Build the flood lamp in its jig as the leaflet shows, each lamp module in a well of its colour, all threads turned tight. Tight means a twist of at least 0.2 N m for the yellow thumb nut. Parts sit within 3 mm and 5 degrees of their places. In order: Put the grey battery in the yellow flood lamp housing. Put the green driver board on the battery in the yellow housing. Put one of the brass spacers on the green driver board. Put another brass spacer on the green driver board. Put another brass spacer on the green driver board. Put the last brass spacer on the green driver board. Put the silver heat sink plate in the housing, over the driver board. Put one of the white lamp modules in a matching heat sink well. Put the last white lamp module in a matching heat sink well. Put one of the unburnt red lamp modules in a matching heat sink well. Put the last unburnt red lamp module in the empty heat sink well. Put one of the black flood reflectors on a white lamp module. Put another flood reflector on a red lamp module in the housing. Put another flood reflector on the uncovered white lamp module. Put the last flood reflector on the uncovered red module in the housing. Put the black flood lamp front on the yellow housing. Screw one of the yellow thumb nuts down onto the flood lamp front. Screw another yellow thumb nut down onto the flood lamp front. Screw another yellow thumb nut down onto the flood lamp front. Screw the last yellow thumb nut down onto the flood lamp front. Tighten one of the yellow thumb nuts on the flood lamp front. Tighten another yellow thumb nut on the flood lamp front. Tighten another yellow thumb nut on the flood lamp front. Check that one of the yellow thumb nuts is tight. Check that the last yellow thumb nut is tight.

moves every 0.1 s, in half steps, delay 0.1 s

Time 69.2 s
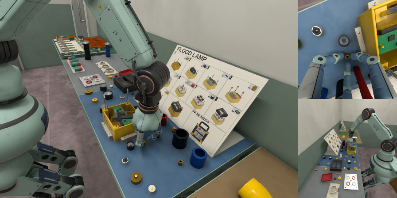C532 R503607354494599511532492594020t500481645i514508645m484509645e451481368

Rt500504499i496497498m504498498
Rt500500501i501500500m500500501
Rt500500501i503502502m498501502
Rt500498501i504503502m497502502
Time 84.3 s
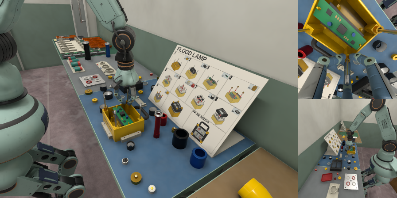C532 R485593395502600501433500575013t500487646i511507646m487508646e431462392

R500434502t500496500i504502500
R500426504t500497500
R499444520500502502500t500498500i502501500
R501470542500506504500
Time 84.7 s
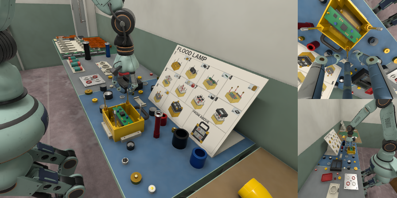C532 R485579396503600501434501575020t500482646i515509646m484509646e422456391

R505488572500508506500
R505498596500508506500t500499500
R505504602500508504500
R503512594500510506500
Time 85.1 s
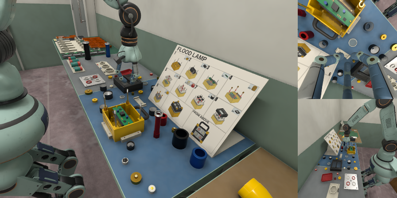C532 R486577413499600501438498578022t500481646i516510646m484509646e422457395

R504540584500510506500
R504570580500510506500
R503586568500510504500
R502588554500510504500
